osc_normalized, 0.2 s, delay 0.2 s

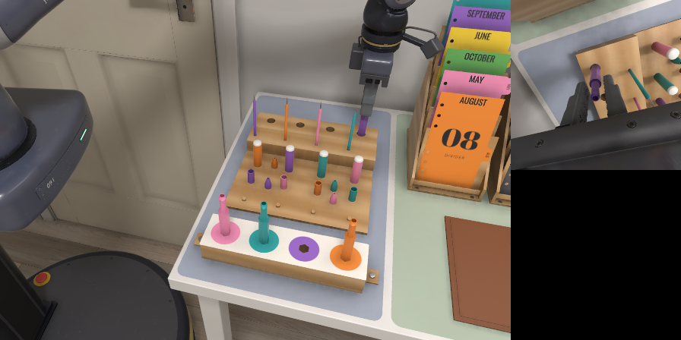R 677 226 96, -1 0 -100, -16 -99 0, 23. Base. Camera 535 -436 537, -8 72 -69, 100 10 -2

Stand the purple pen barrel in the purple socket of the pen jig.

[0.000, 0.000, 0.000, -0.002, -0.005, 0.000, 0.84, 0.000, 0.000, 0.000]
